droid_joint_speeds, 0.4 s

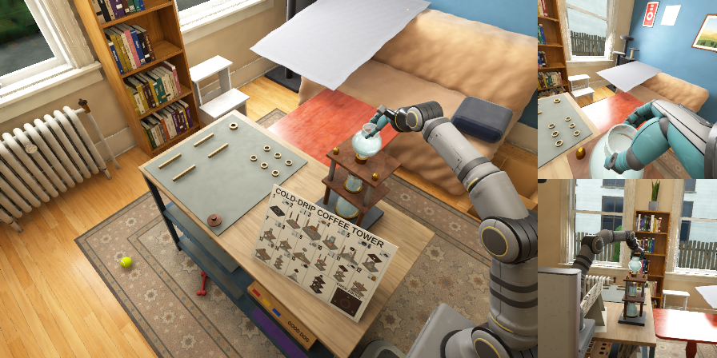R joints 27 25 -4 63 -1 45 51, 594 -281 441, 50 20 -84, 36 -93 -1, 44, tips 12 5 105, 17 61 105, 4 63 104. Torso joints 585. Base. Camera 302 465 1063, 46 -47 -75, -73 -69 -1

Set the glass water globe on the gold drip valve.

[-0.01, -0.02, 0.00, 0.10, 0.00, -0.08, 0.00, 0.63, 0.000, 0.000, 0.000, 0.000, 0.000, 0.000, 0.000, 0.000, 0.000, 0.000, 0.000, 0.000, 0.000]
